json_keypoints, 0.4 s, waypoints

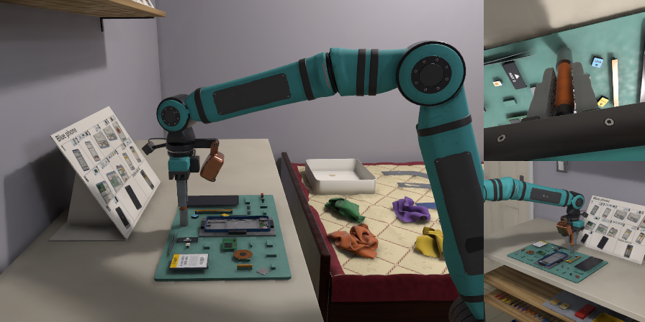R 772 -150 878, 0 0 -100, 9 -100 0, 19. Base. Camera 538 821 1274, 8 -95 -29, -100 -8 -1
{"arm": {"points": [772.0, -150.7, 997.9, 770.6, -130.9, 877.9, 774.3, -169.8, 877.8]}, "base": [0.0, 0.0, 0.000]}

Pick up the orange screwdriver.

{"arm": {"points": [772.1, -150.3, 1006.7, 771.4, -140.2, 886.7, 773.3, -160.6, 886.7]}, "base": [0.0, -0.5, 0.000]}
